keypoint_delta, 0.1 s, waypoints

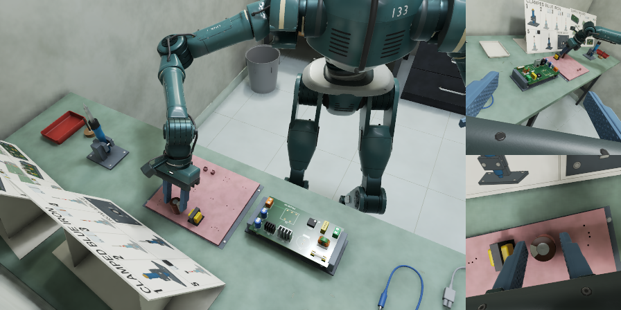R -211 735 505, -20 93 -30, -85 -1 53, 42. L 457 523 464, -95 24 -18, -20 -10 97, 110. Base. Camera 1562, -6 74 67, 100 8 0

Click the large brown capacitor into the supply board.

R500499500467500521535501479 B500500500
